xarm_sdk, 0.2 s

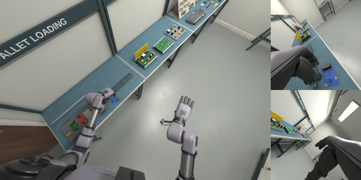R 418 -251 267, 50 -33 -80, 82 -10 56, 96, tips 15 -12 123, 26 105 124, 5 106 125, -16 106 122, -40 102 103. L 419 270 90, 1 1 -100, -90 44 -1, 26, tips 15 -26 125, 22 -67 126, 5 -68 125, -11 -40 66, -27 -37 59. Base. Camera 215 12 913, 35 8 -93, 22 -98 0
right.set_servo_cartesian([417.8, -251.3, 266.7, 145.3, 12.7, 74.3])
right.set_gripper_position(850)
right.move_thumb(15.0, -12.1, 123.1)
right.move_index(25.9, 105.4, 124.4)
right.move_middle(5.0, 106.3, 125.3)
right.move_ring(-16.1, 106.2, 121.7)
right.move_little(-39.7, 102.0, 103.2)
left.set_servo_cartesian([418.6, 270.4, 90.2, -179.6, 0.6, -116.4])
left.set_gripper_position(231)
left.move_thumb(15.2, -26.2, 124.6)
left.move_index(22.3, -67.1, 125.5)
left.move_middle(5.0, -67.5, 125.3)
left.move_ring(-11.3, -40.1, 65.6)
left.move_little(-27.0, -37.5, 59.4)
base.move(0.0, 0.0, 0.0)

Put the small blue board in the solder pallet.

right.set_servo_cartesian([417.8, -251.2, 266.6, 145.3, 12.6, 74.3])
left.set_servo_cartesian([432.8, 249.8, 69.1, -179.8, 0.1, -126.9])
left.set_gripper_position(236)
left.move_thumb(15.1, -26.3, 124.6)
left.move_index(22.2, -66.9, 125.6)
left.move_middle(5.0, -68.0, 125.3)
left.move_ring(-11.5, -40.0, 65.1)
left.move_little(-27.3, -37.4, 58.8)
base.move(0.1, -0.1, 0.0)
